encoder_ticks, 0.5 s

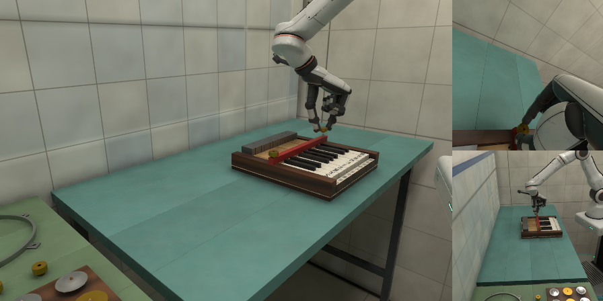R joints 16 24 104 -61 93 110, 470 -259 105, -3 -3 -100, -76 -65 4, 9, tips 22 44 177, 22 85 178, 9 64 89, -14 61 80, -31 59 73. Torso joints 486. Base. Camera 346 758 350, 39 -86 -31, -91 -41 -1
2235,2322,3234,1357,3108,3302,9,22,44,177,22,85,178,9,64,89,-14,61,80,-31,59,73,486,0,0,2048

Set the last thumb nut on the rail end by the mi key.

2233,2324,3247,1358,3088,3326,0,23,59,172,25,69,173,9,64,89,-14,61,79,-30,59,73,486,0,0,2048
